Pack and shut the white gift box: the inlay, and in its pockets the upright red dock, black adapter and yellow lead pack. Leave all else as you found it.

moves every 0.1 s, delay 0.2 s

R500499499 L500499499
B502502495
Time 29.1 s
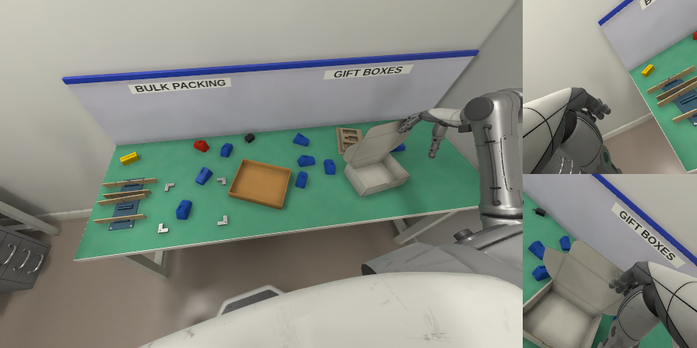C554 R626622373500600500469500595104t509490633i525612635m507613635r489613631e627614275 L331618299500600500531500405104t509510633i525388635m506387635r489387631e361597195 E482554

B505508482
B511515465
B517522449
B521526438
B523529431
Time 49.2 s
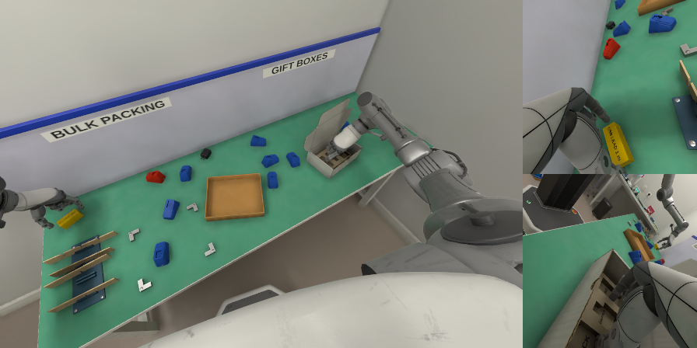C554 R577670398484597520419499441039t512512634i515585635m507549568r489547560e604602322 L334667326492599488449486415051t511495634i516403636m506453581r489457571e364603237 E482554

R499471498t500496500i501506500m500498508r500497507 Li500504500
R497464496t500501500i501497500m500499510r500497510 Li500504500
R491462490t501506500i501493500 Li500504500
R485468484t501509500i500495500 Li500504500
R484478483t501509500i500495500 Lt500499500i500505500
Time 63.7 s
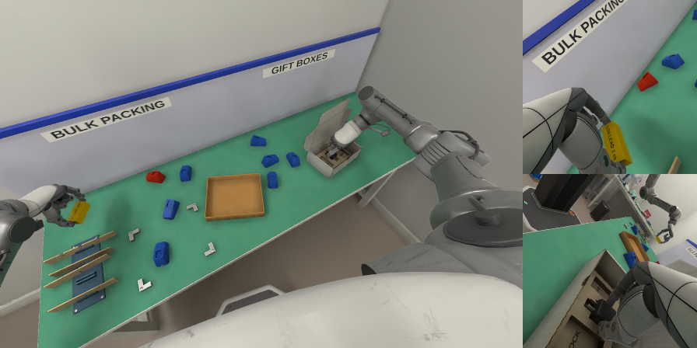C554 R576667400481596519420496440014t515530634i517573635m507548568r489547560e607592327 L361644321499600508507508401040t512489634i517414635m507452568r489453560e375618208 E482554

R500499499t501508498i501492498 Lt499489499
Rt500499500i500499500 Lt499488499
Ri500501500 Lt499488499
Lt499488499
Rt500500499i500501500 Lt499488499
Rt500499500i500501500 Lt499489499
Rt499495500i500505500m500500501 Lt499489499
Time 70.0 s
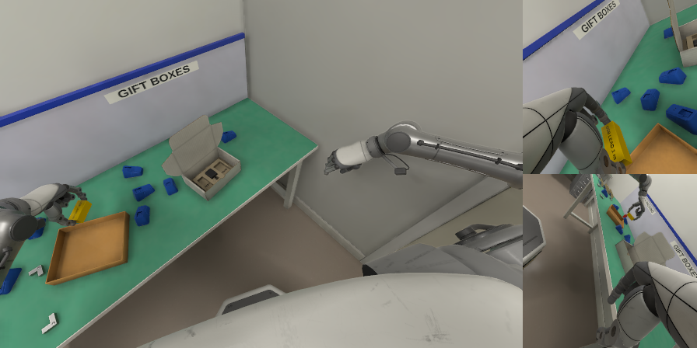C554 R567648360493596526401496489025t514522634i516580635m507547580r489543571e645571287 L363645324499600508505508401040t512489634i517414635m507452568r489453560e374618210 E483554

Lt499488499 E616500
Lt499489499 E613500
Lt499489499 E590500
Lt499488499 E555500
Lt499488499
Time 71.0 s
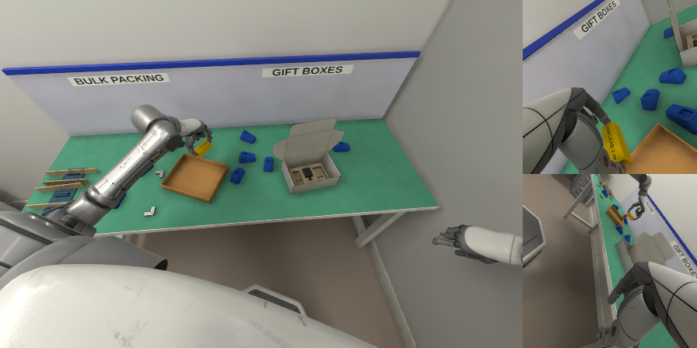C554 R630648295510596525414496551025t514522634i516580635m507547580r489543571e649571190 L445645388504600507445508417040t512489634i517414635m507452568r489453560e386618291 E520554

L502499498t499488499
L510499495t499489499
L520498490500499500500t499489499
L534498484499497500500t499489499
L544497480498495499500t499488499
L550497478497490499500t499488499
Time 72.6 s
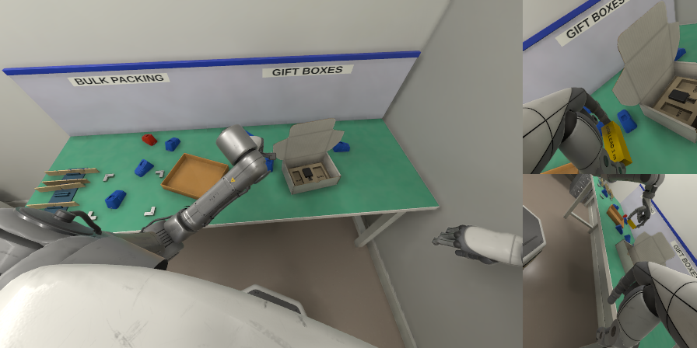C554 R630648295510596525414496551025t514522634i516580635m507547580r489543571e648571190 L501642364511599499489500401040t512489634i517414635m507452568r489453560e435640293 E520554

L548509501497485496500t498488499e522485532
L543518514497485496500t498488499e519482535
L537525524498486495500t498488499e517482532
L528532527498487496500t498488499e511483527
L518533524499490496500t498488499e508488518
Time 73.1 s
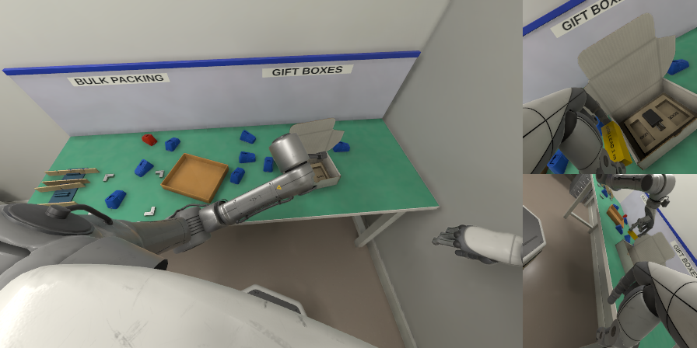C554 R630648295510596525414496551025t514522634i516580635m507547580r489543571e648571190 L527646362516599498516495401040t512489634i517414635m507452568r489453560e451635305 E520554

L508528515499494497500t498488499e503495507
L502521507t498488499
Lt498488499
L499503500t498488499
Lt498488499
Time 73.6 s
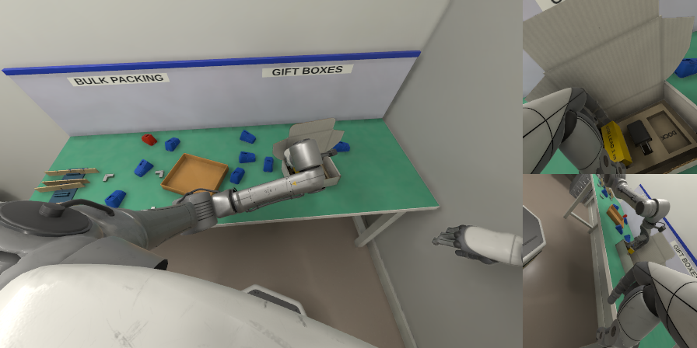C554 R629648295510596525414496551025t514522634i516580635m507547580r489543571e648571189 L536660372521598498531492405040t512489634i517414635m507452568r489453560e455630312 E520554

Lt498488499
Lt498488499
Lt498488499
L498498500t498488499
L497498500t498488499
Lt498488499
Lt498488499
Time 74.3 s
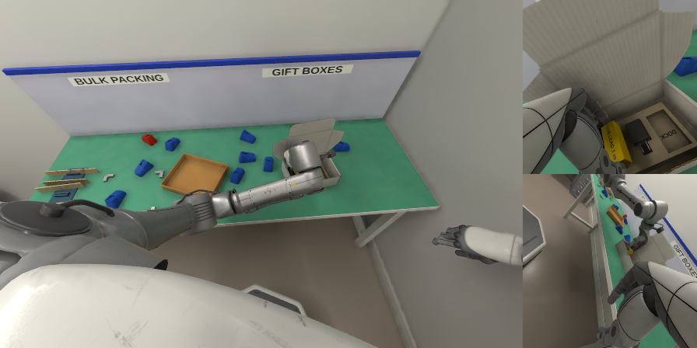C554 R630648295510596525414496551025t514522634i516580635m507547580r489543571e648571189 L536661372521598498530492405040t512489634i517414635m507452568r489453560e455631312 E520554

Lt498488499
Lt498488499
L500501499t498488499
L501504498501500501500t498488499
L500506498t498488499
L499506499t498488499
L498504500t498488499
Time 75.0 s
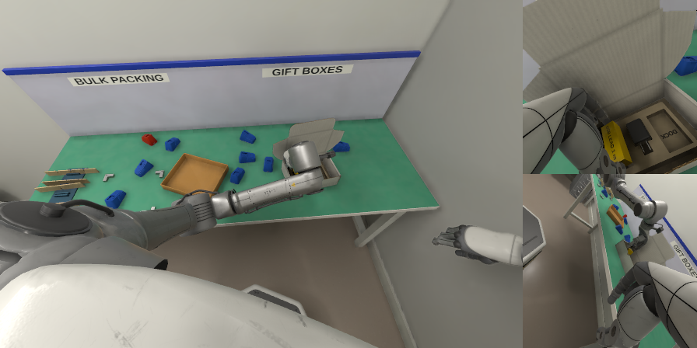C554 R630648295510596525414496551025t514522634i516580635m507547580r489543571e648571189 L536662372521598499530492405040t512489634i517414635m507452568r489453560e455631312 E520554

L497501501t498488499
L496500501t498488499
L496499501t498488499
L499500500500500504500t498488499
L502501500501501509500t498488499
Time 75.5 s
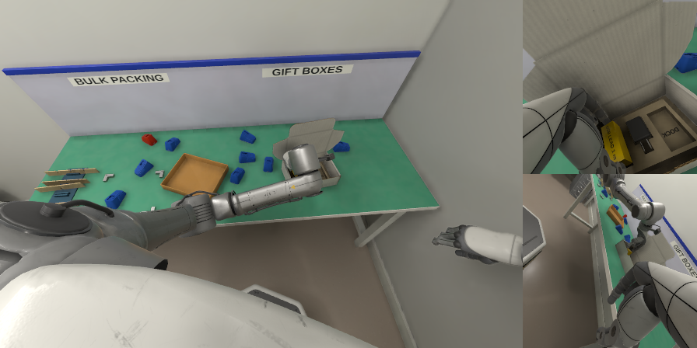C554 R630648295510596525414496551025t514522634i516580635m507547580r489543571e648571189 L535664372520598499530493405040t512489634i517414635m507452568r489453560e454631311 E520554

L505502499502501513500t498488499
L505502499502501514500t498488499
L504503498502500510500t498488499
L501506498501500505500t498488499
L500505499t498488499
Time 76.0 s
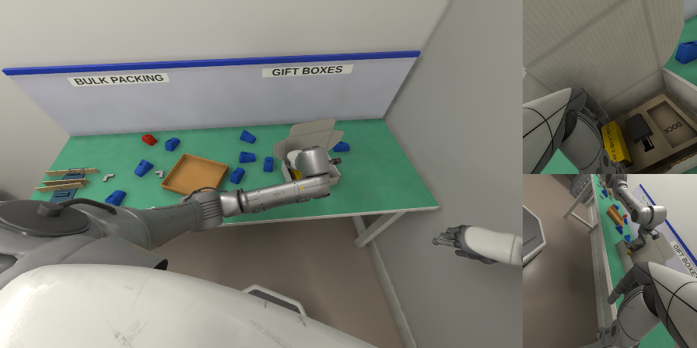C554 R630648295510596525414496551025t514522634i516580635m507547580r489543571e648571189 L536665372505600501530499405040t512489634i517414635m507452568r489453560e461629314 E520554

Lt498488499
Lt498488499
Lt498488499
L499499499t498488499
Lt498488499
Lt498488499
L499499499t498488499
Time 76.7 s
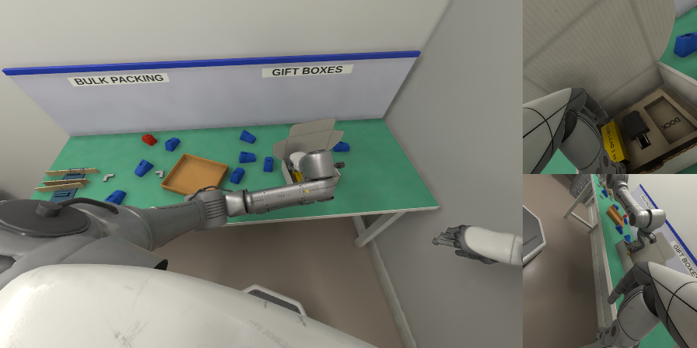C554 R629648295510596525414496551025t514522634i516580635m507547580r489543571e648571189 L537667372500600501530501405040t512489634i517414635m507452568r489453560e463628314 E520554

Lt498488499
Lt498488499
Lt498488499
Lt498488499
Lt499492500i501507500
Lt500498500i500502500
Lt500501500i500499500
hold
Lt500501500
Lt500501500i500499500
Lt500503500i500497500
hold
Li500496500m500501503r500501503
Lt500501500i500497500m500501506r500502505
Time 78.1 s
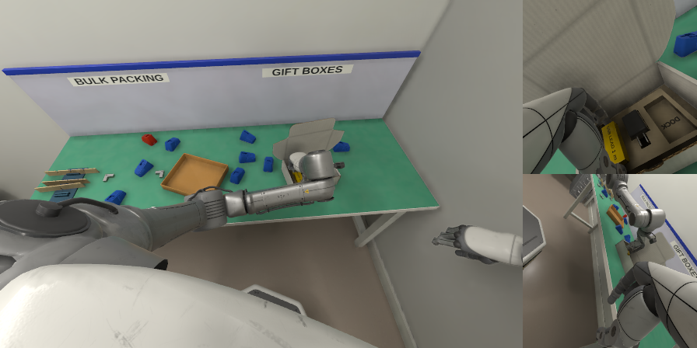C554 R629648295510596525414496551025t514522634i516580635m507547580r489543571e648571189 L537667372500600501530501405045t512492634i517411635m507452568r489453560e463628313 E520554

L499497499t500500501
L499489499t500500501i500499500
L498480497t500499500e500496506
L493472490m500500503r500501503e496497504
L484471481t500502499i500502500m500500507r500501506e489502499
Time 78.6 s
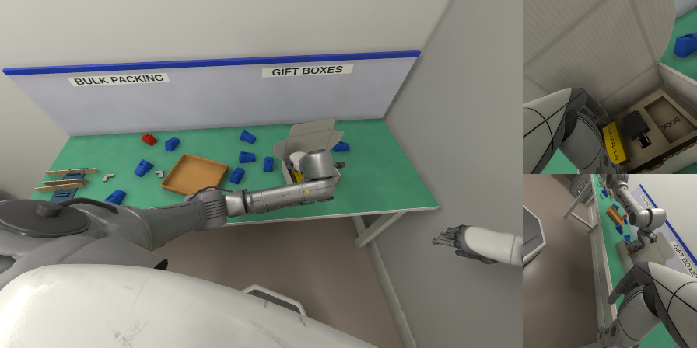C554 R629648295510596525414496551025t514522634i516580635m507547580r489543571e648571189 L537665372500600502530501405048t511493635i517407635m507453574r489455565e462628314 E520554

L470476475t500499500i500506500e477508493
L457483476t501496500i500509500e466511490
L448489485t501492500i499510500e458509491
L444494495t502490500i500505500e454505493
L443497505t502490500i500504500e452501495
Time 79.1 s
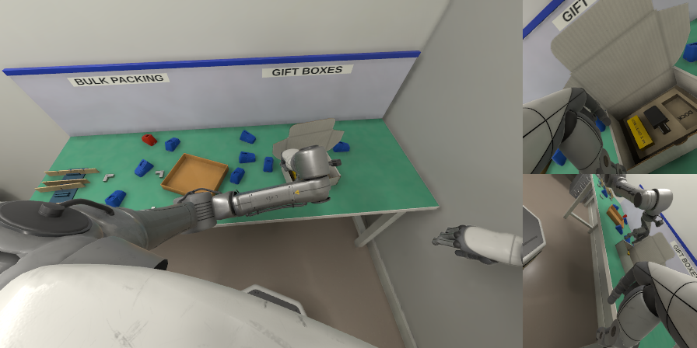C554 R629648295510596525414496551025t514522634i516580635m507547580r489543571e648571190 L526653363501600502530502405043t512492634i517413636m507453580r489456571e453631312 E520554

L444498511t500499500i501504500m500500499e452498496
L445498516500501501500t499504500i500501500m500501500e452494497
L446498518500504501500t500501500e450489497
L447498521500510502500t501496500e445483498
L448499522501515503500t501495500e442477498
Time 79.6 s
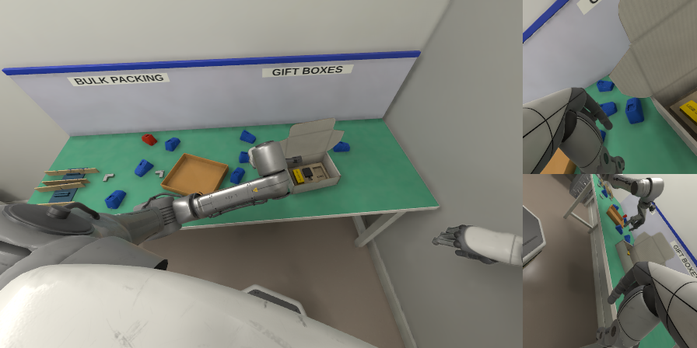C554 R630648295510596525414496551025t514522634i516580635m507547580r489543571e648571190 L498651365500600502529502404031t513484634i517420636m507453580r489456571e428631309 E520554

L448499523502517503500t500497500i500504500m500499499e440473496
L449499523502518503500t500500501i500501500m500499500e442469494
L450499524502518503500t500499500i500499500e445466493
L449499525503519503500
L449500525503518502500
